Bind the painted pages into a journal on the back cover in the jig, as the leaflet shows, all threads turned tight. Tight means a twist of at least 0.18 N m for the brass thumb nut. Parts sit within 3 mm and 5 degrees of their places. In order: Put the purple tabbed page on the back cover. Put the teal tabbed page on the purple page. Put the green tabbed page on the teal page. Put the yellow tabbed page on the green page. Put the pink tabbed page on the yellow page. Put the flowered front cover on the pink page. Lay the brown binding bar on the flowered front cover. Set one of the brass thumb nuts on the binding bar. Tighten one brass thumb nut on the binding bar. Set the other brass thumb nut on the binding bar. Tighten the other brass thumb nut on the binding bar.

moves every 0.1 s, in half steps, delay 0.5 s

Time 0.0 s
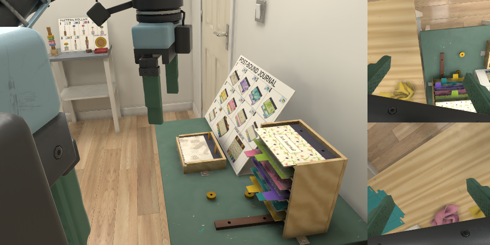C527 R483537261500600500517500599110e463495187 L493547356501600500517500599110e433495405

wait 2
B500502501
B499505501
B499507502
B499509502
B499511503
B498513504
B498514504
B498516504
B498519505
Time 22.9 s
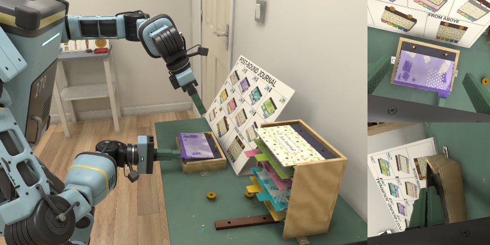C527 R495623433598512515488599499001e428606349 L511591453540591507516500401110e457539519

R500500500500500500540
R500500500500500500540
R500500500500500500538
hold
hold
hold
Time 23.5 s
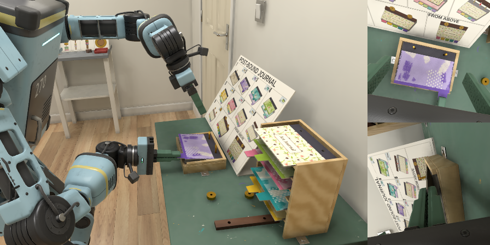C527 R495624433598513515487599499009e427606349 L511590453540591507516500401110e457539519

hold
R491500498e503498497
R480496493500500500494
R472484478
R474472460
R491458441
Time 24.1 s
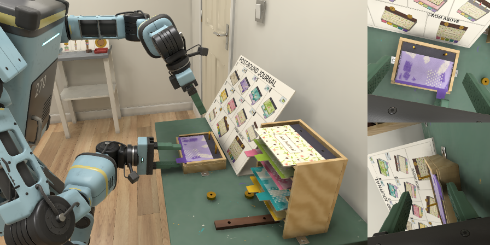C527 R495624433598513515487599499054e427606349 L511590453540591507516500401110e457539519

R511454427
R537464423e511446430
R558474423e517440435
R571484424e514442443
R572490425e510444450
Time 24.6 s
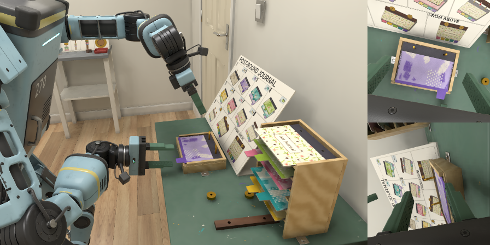C527 R489619426598513515487599499048e426604344 L511590453540591507516500401110e457539520

R575490425e510446455
R576490423
R576492423
R575492425
R572492428501500501500
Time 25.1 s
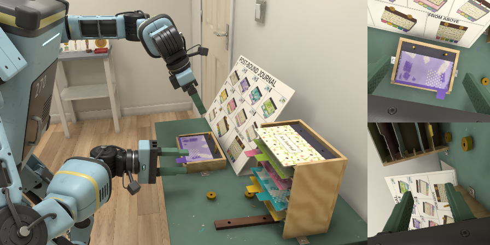C527 R502612406598513515487599499048e428590326 L511591453540591507516500401110e457539520

R568490432
R549494450
R531498468
R515498484
hold
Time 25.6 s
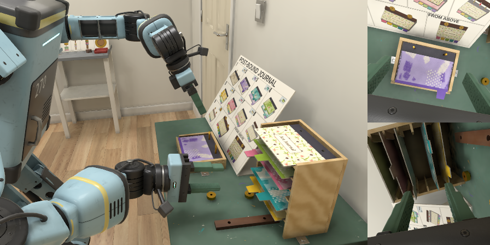C527 R521609387598513515488599499048e429578316 L511590453540591507516500401110e457539520

hold
hold
R507504501e507498504
R516510503
R530514505
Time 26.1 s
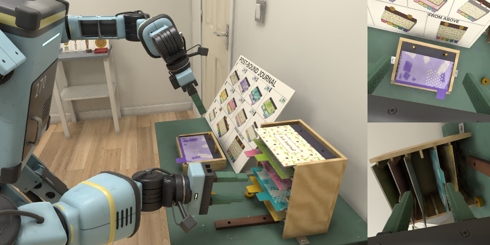C527 R533608375598513515487599499048e430573314 L511590453540591507516500401110e457539519

R539518508
R540512506
R536508505
R527502503
R517502502
hold
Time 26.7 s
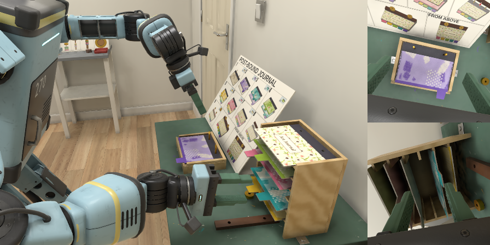C527 R536610376598513515487599499048e432574316 L511590453540591507516500401110e457539519

R501500501
R500500500500500500460
R500500500500500500460
R500500500500500500461
hold
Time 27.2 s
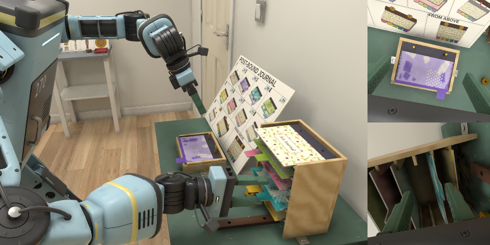C527 R545612377598513515487599499048e436578321 L511590453540591507516500401110e457539519

hold
hold
hold
hold
R490498499
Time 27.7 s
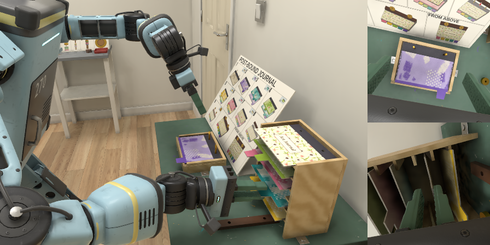C527 R545612377598513515487599499010e437578321 L511590453540591507516500401110e457539519

R474496496
R449496492
R423496488e462476461
R406494486e456468456
R397496483e452466458
R394500486e452466460
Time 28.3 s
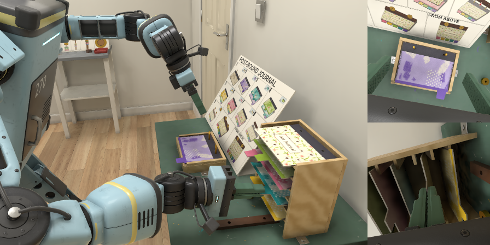C527 R543612377598513515487599499001e436578320 L511591453540591507516500401110e457539519

R398498492
R414498515
R436500545
R461502577
R476500599
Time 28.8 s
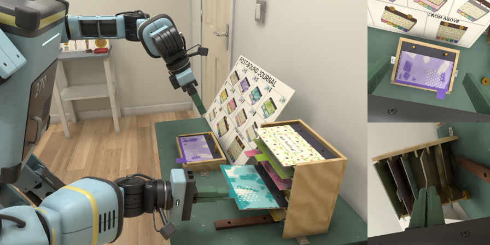C527 R520611373598513515487599499001e426571310 L511590453540591507516500401110e457539519

R484500609e528580562
R484500611e530580572
R484502611e527576581
R484504609e522572587
R484504609e520568592
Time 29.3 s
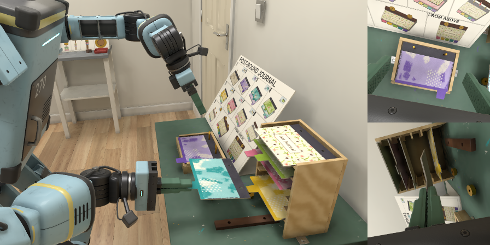C527 R502611382598513515487599499001e420572309 L511590453540591507516500401110e457539520

R481508609e516562597
R484506606e513552597
R485506599e510542592
R489508573e506528569
R493508544
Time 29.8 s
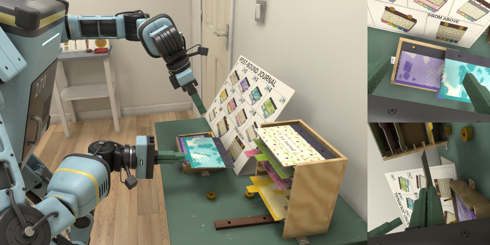C527 R498611414598513515487599499001e427593329 L511590453540591507516500401110e457539519

R496506520
R498504506
R500502500
hold
hold
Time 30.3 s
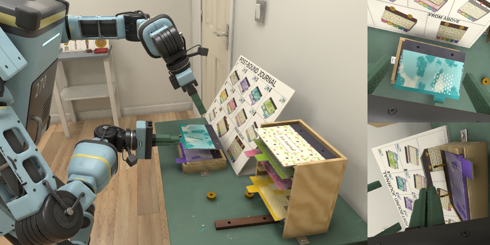C527 R494613438598513515487599499001e430606353 L511591453540591507516500401110e457539519

hold
R500502500
R500504500
R500506500
R500506500
R499510501
R499516501
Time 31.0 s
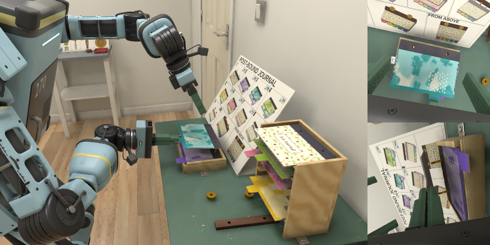C527 R493614440598513515487599499001e430607355 L511590453540591507516500401110e457539519

R500522500
R501528499
R500530500
R500522500
R499514499
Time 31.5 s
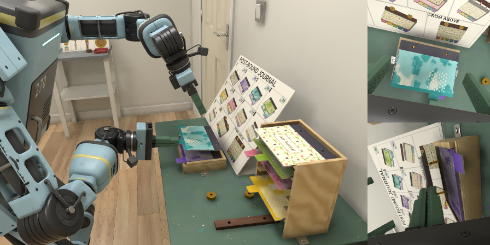C527 R493616441598513515487599499001e430608356 L511590453540591507516500401110e457539519

R499506499499500499500
hold
hold
R500500500500500500540
R500500500500500500540
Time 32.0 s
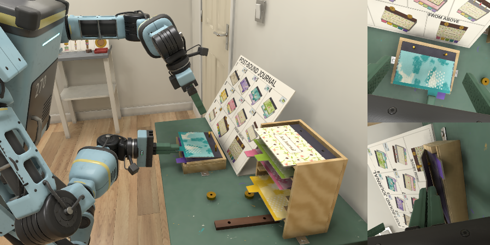C527 R494622441598513515487599499001e428609356 L511590453540591507516500401110e457539519

R500500500500500500540
R500500500500500500539
hold
hold
hold
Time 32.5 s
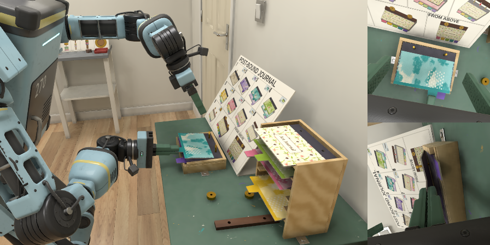C527 R493623440598513515488599499001e428609356 L511590453540591507516500401110e457539519

hold
R491500498
R481496494500500500494
R473486482e493494478
R472474465e494488462
R487460446e497478444
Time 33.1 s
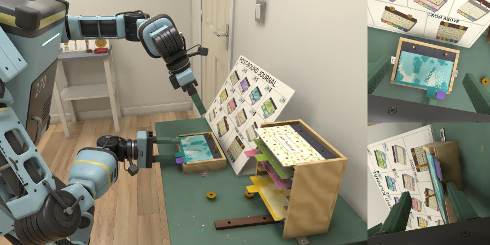C527 R493623440598513515488599499054e428609356 L511590453540591507516500401110e457539519

R506450433e503470433
R528448429e513460431
R544452432e517452435
R556454434e519448439
R561460434e518446444
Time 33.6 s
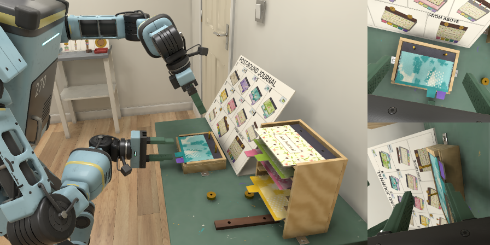C527 R488620436598513515488599499048e426607351 L511590453540591507516500401110e457539519

R566462435e517444445
R567458434e514440448
R564462434e510442453
R564460434e507442456
R566460435e505442459
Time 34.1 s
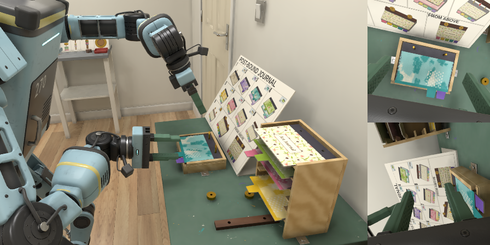C527 R495608420598513515488599499048e429596333 L511590453540591507516500401110e457539520

R564460437
R561462437
R557464441
R543472455
R527484470
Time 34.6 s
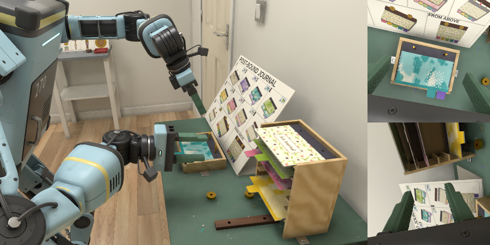C527 R514596400598512515488599499048e433580320 L511591453540591507516500401110e457539519

R513492485
hold
hold
R507504504
R517510505
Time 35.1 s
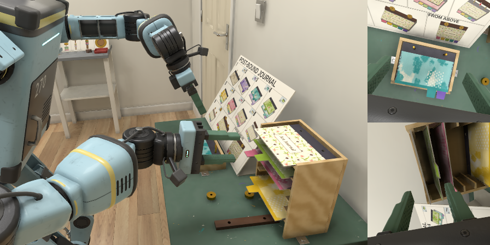C527 R529587385598512515488599499048e433568313 L511590453540591507516500401110e457539519

R530514505
R537516506
R539512508
R537508506
R526504504
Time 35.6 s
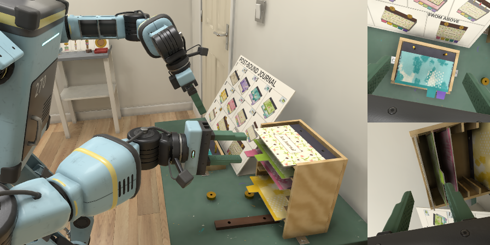C527 R532586383598512515488599499048e433568312 L511590453540591507516500401110e457539519

R517502502
hold
hold
hold
R500500500501500501460
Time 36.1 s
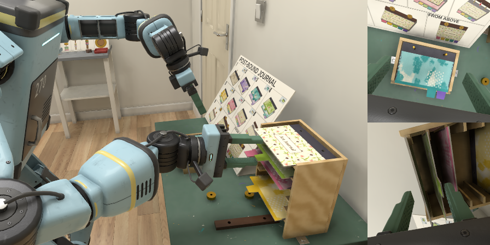C527 R542589384598512515488599499048e438572318 L511590453540591507516500401110e457539519

R500500500501500501460
R500500500501500499460
R500500500500500500472
R500500500500500500500
hold
hold
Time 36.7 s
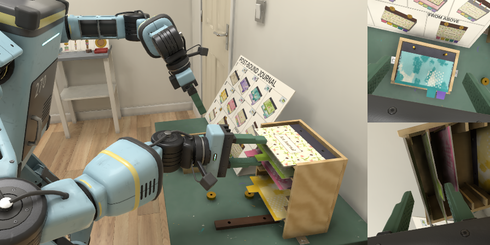C527 R543589385598513515487599499042e439572319 L511590453540591507516500401110e457539519

hold
R490498499e498490493
R476496497
R451494492
R428496487
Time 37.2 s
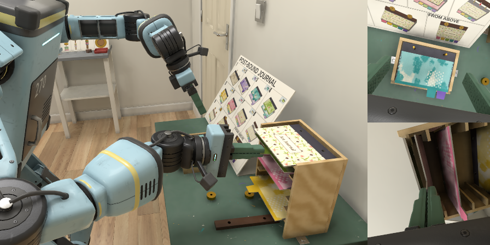C527 R543589385598512515488599500001e439572319 L511590453540591507516500401110e457539519

R411496485
R404496484
R399498485
R400500489
R412506505
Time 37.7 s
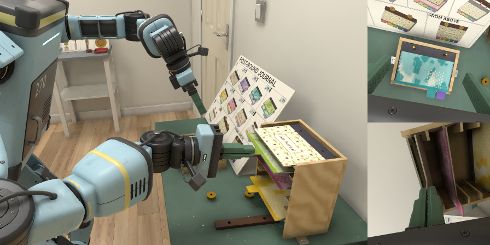C527 R536588383598513515487599500001e436570316 L511591453540591507516500401110e457539519

R431514527e492510501
R455526556
R476532581
R484538593
R486538597
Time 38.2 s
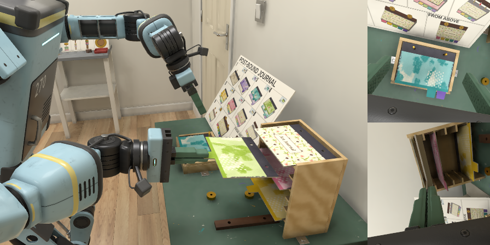C527 R512588380598513515487599500001e423562305 L511590453540591507516500401110e457539519

R486538597e526588582
R486536597e525578586
R485534599e518570591
R485532599e511562593
R485530599e507554595
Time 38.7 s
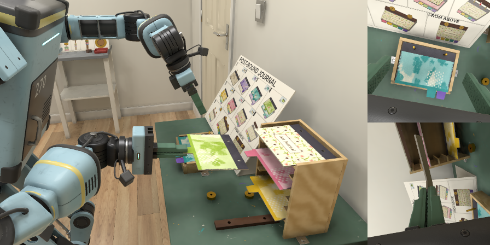C527 R500595396598512515487599500001e425578314 L511591453540591507516500401110e457539519

R485530599e506548596
R483528595e504540592
R485528586e501530584
R491520561
R494514537
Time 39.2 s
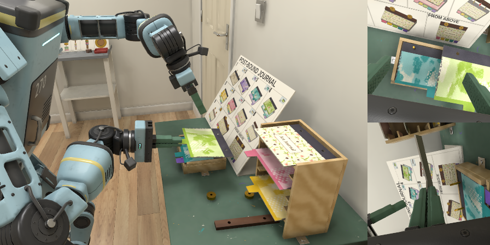C527 R496605423598512515488599500001e430599338 L511590453540591507516500401110e457539519

R497510516
R499506504
hold
hold
hold
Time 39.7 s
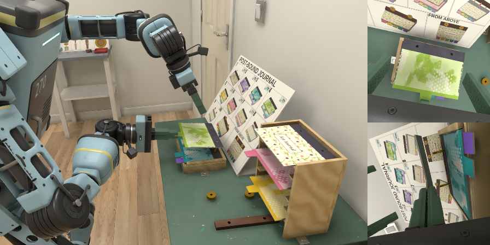C527 R493612447598512515488599500001e431608361 L511590453540591507516500401110e457539519

hold
R500502500
R500504500
R499508501
R497510500
R499512499
R500516500
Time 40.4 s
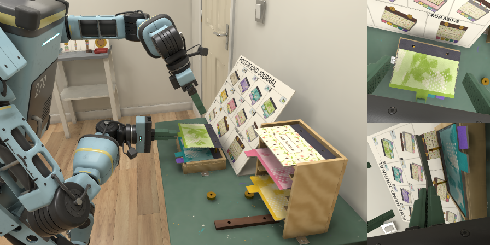C527 R492613448598512515487599500001e431609363 L511590453540591507516500401110e457539519

R500522500
R499526499
R499526499
R500520500
R501512501
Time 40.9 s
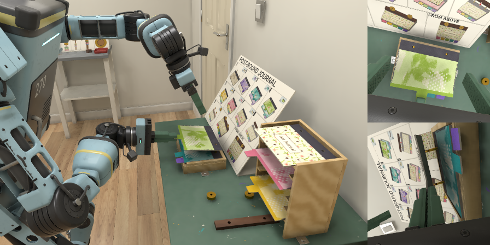C527 R492616448598512515487599500001e430609363 L511590453540591507516500401110e457539519

R500506500
hold
hold
hold
R500500500499500499540
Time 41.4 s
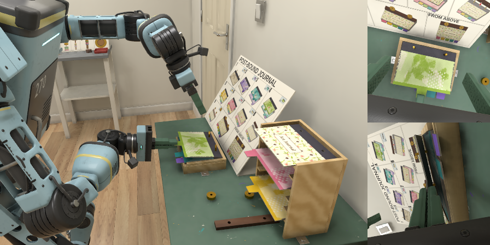C527 R492622448598512515488599500001e428610363 L511590453540591507516500401110e457539519

R500500500499500499540
R500500500500500500540
R500500500500500500535
hold
R500500500
hold
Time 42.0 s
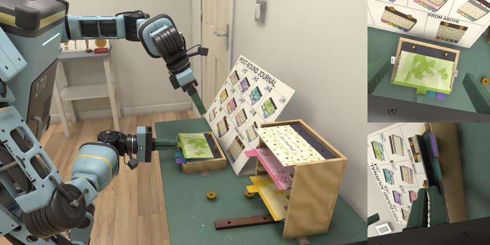C527 R492623448598512515488599499012e428610363 L511590453540591507516500401110e457539519

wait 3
R490500499
R480496493500500500494
R472486478e494496473
R474472460
R491460441
R511456427
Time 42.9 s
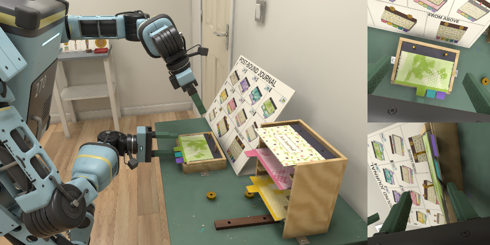C527 R492623448598512515488599499054e428610363 L511590453540591507516500401110e457539519

R538468421
R558486423e520456429
R572498425e523452435
R575504428e518454441
R575506425501500501500e514454445
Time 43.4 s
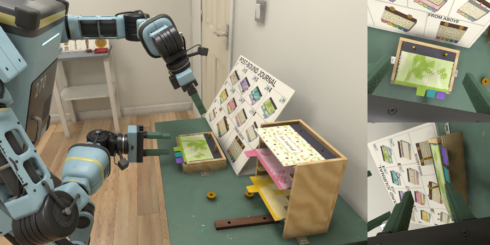C527 R486618442598512515488599499048e426609354 L511590453540591507516500401110e457539519

R575506425
R576506423
R576506426
R572506428
R567504434
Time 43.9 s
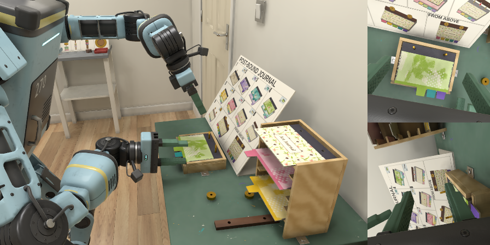C527 R500613421598512515488599499048e431597336 L511591453540591507516500401110e457539520

R552502447e509474484
R531502468
R513502485
hold
hold
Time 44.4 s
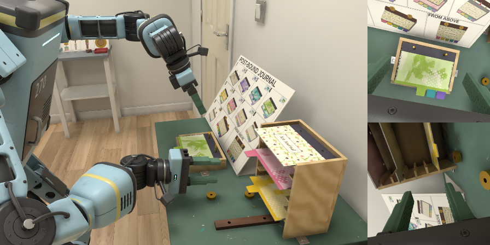C527 R522615399598512515488599500048e433587325 L511590453540591507516500401110e457539520

hold
R507504501
R516510503
R530514505
R540518506
R540514506
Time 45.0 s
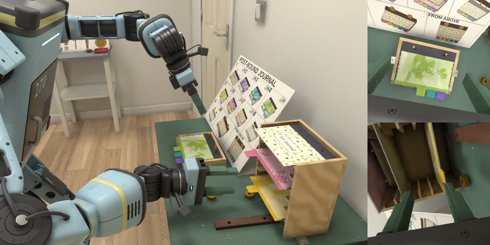C527 R530615391598512515487599500048e434583323 L511591453540591507516500401110e457539519

R537508506
R526504504
R517502502
hold
hold
